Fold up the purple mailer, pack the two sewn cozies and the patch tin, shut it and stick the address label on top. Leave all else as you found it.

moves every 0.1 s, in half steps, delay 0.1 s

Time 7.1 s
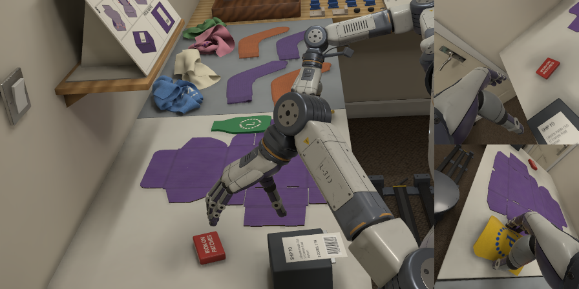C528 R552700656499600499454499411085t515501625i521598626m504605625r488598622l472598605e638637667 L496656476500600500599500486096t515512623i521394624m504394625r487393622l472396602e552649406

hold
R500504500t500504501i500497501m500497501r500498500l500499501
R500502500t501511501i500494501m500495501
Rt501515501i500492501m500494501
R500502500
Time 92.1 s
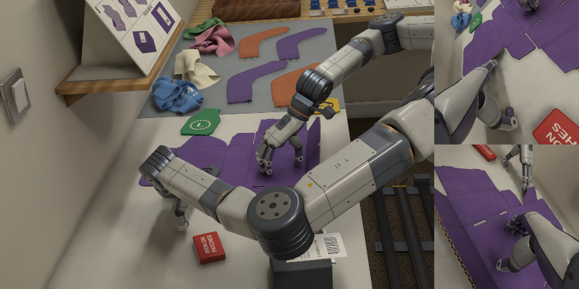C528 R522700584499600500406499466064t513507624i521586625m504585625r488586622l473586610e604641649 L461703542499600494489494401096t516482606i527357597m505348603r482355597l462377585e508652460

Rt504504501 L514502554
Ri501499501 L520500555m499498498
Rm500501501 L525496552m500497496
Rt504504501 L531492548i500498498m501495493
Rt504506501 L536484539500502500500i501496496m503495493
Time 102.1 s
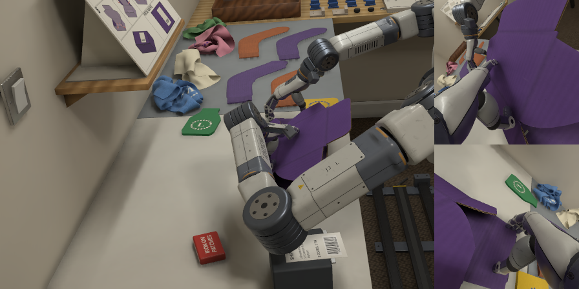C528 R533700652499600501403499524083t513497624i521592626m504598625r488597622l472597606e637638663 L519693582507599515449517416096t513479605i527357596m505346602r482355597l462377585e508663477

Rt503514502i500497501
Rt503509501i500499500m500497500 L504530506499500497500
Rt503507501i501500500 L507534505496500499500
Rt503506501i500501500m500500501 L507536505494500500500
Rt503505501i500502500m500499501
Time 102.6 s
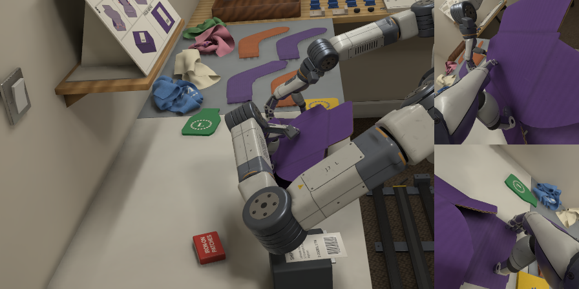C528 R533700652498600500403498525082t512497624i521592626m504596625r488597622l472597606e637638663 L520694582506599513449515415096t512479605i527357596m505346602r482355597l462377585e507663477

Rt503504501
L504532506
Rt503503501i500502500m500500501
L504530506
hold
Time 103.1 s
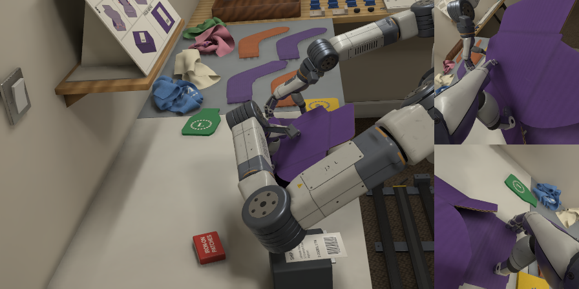C528 R532700652498600501403498525084t511496624i521595626m504595625r488597622l472597606e637638663 L520694582506599512449514415096t513479605i527357596m505346602r482355597l462377585e507663478

hold
hold
hold
Rt504504501
Ri500499500
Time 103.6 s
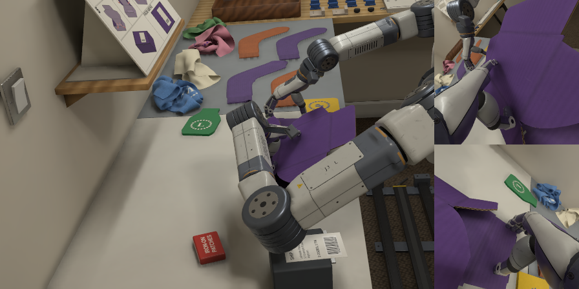C528 R532700652498600501403498525084t511496624i521595626m504595625r488597622l472597606e637638663 L520695582506599512449514415096t513480605i527357596m505346602r482355597l462377585e507663478

hold
hold
hold
Ri500501500
hold
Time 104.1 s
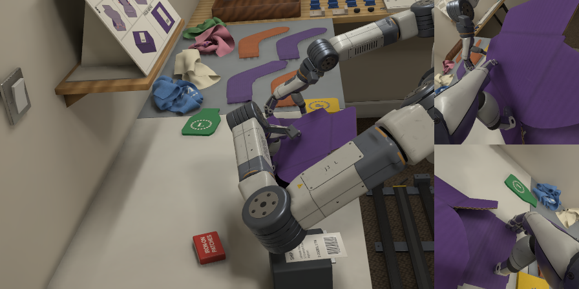C528 R532700652498600501403498525084t512496624i521594626m504595625r488597622l472597606e637638663 L520695582506599512449514415096t513480605i527357596m505346602r482355597l462377585e507663478

hold
Rt503503501
Rt503504501
hold
Ri500499500
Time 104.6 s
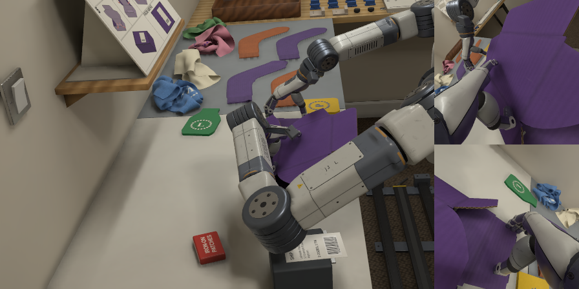C528 R532700652498600501403498525084t512496624i521595626m504595625r488597622l472597606e637638663 L520695582506599512449514415096t513480605i527357596m505346602r482355597l462377585e507663478

Rt504505501
hold
hold
Rt503504501
Ri500501500
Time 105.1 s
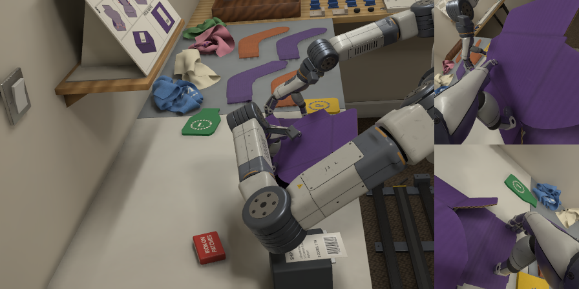C528 R532700652498600501403498525084t512496624i521594626m504595625r488597622l472597606e637638663 L521695582506599512449514415096t514480605i527357596m505346602r482355597l462377585e508663478

hold
hold
Rt503503501
hold
hold
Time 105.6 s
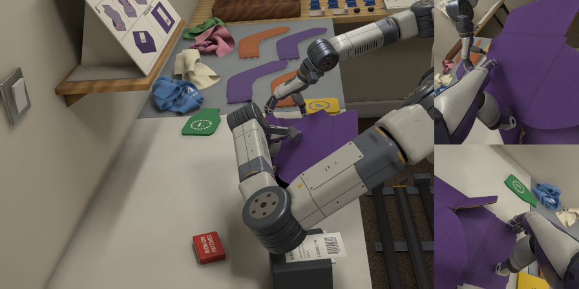C528 R532700652498600501403498525085t512495624i521595626m504595625r488597622l472597606e637638663 L521696582507599513449514415096t514480605i527357596m505346602r482355597l462377585e508663478

hold
hold
Rt503504501
hold
hold
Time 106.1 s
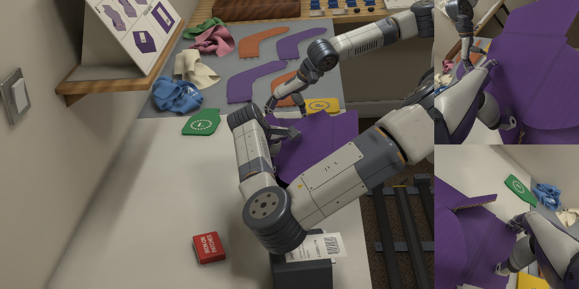C528 R532700652498600501403498525085t512495624i521595626m504595625r488597622l472597606e637638663 L521696582507599513449514415096t514480605i527357596m505346602r482355597l462377585e508664478

hold
hold
hold
hold
hold
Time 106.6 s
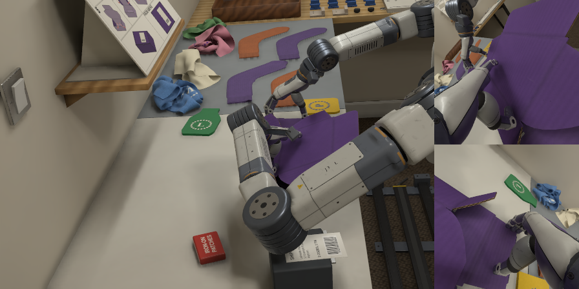C528 R532700652498600500403498525085t512495624i521595626m504595625r488597622l472597606e637638663 L521696582507599513449514415096t515481605i527357596m505346602r482355597l462377585e508664478

hold
hold
hold
hold
hold
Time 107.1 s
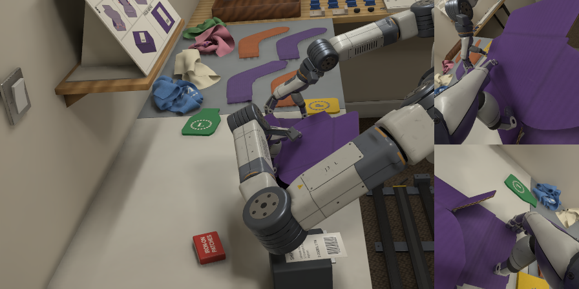C528 R532700652498600500403498525085t512495624i521595626m504595625r488597622l472597606e637638663 L521696582507599513449514415096t515481606i527357596m505346602r482355597l462377585e508664478

hold
hold
hold
hold
hold
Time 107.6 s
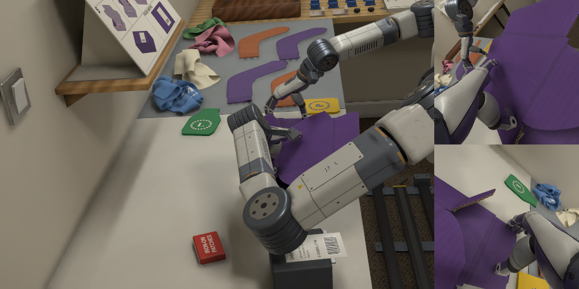C528 R532700652498600500403498525085t512495624i521595626m504595625r488597622l472597606e637638663 L521696582507599513449514415096t515481606i527357596m505346602r482355597l462377585e508664478

hold
hold
hold
hold
hold
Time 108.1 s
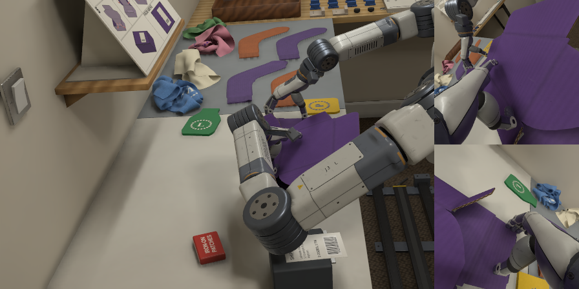C528 R532700652498600500403498525085t512495624i521595626m504595625r488597622l472597606e637638663 L521697582507599513449514415096t515481606i527357596m505346602r482355597l462377585e508664478

hold
hold
hold
hold
hold
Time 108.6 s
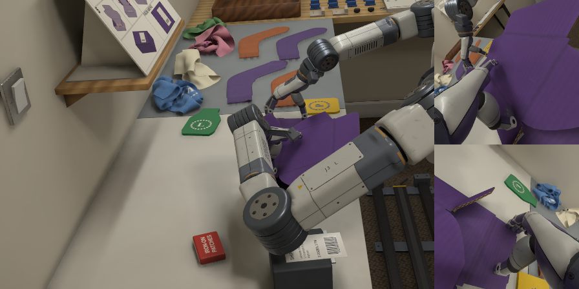C528 R532700652498600500403498525085t512495624i521595626m504595625r488597622l472597606e637638663 L521697582507599513449514415096t515481606i527357596m505346602r482355597l462377585e508664478

hold
hold
L483484504512500490500
L466458506523500483500
L443450510
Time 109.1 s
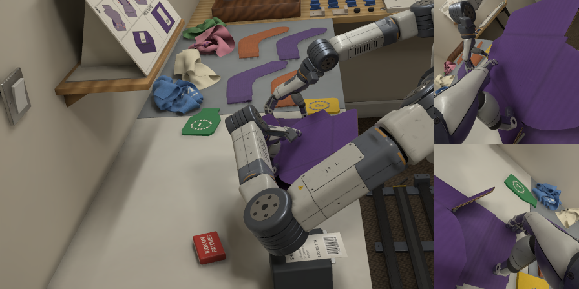C528 R532700652498600500403498525085t512495624i521595626m504594625r488597622l472597606e637638663 L519693583512597520450523417096t516482606i527357596m505346602r482355598l462377585e508664476

Rt503504501 L427462511
L424476497497498501500e487474506
L430484476494496504500
L435486458492496503500
L437488451492494503500
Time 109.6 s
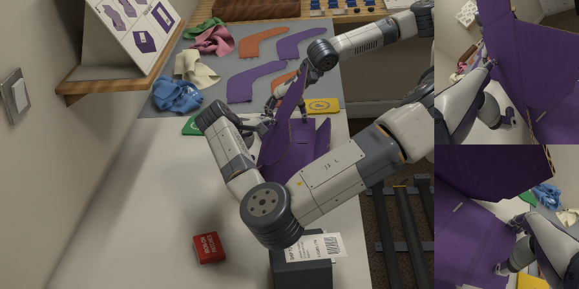C528 R532700652498600500403498525085t512495624i521595626m504594625r488597622l472597606e637638663 L504686580512597521451524416096t516482606i526357596m505346602r482355598l462377585e506660476

L438494449490492505500
Rt503504501 L441502448486490508500
L441510448484486509500
L444516449480482507500
L443528457475472510500
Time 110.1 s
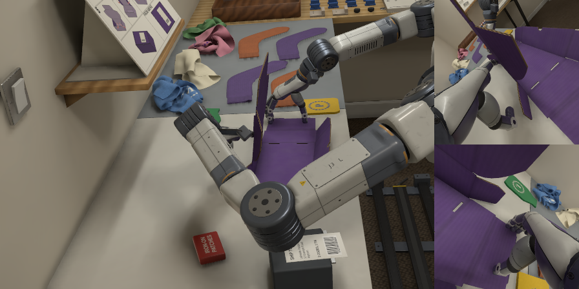C528 R532700652498600500403498525085t512495624i521595626m504594625r488597622l472597606e637638663 L489685564505599510459511409096t516482606i526357596m505346602r482355598l462377585e506654467

L446538469470466510500
L465530485478476507500
L484514496490490503500
hold
hold
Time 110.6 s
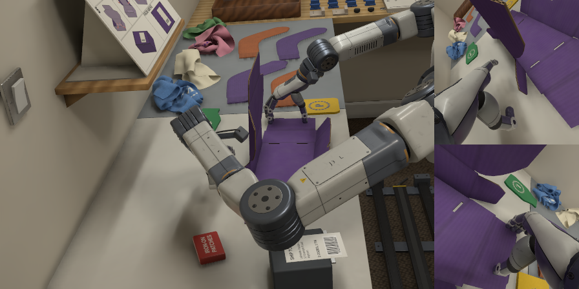C528 R532700652498600500403498525085t512495624i521595626m504594625r488597622l472597606e637638663 L482690559499600497475497403096t516482606i526357596m505346602r482355598l462377585e506652465

hold
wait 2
L496506509
L496506511
L495506509
hold
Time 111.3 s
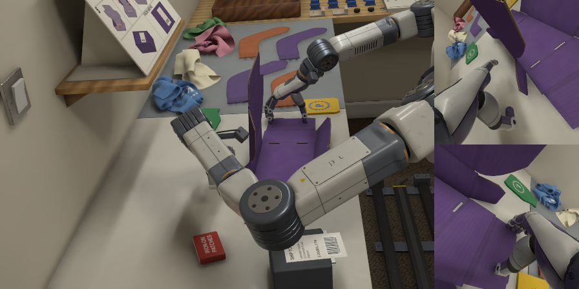C528 R532700652498600500403498525085t512495624i521595626m504594625r488597622l472597606e637638663 L482691560499600497474497403096t516482606i526357596m505346602r482355598l462377585e506652466

hold
R506518502t503505501i500498500r500493500l500494502 L490502486
R507494498t503515502i500493500m500499501 L482500463
R508464484500498500500t504529500i500486500m500494500 L470498437e509476452
R511438459500496500500t504542496i500479500m500488500 L468494422500498500500
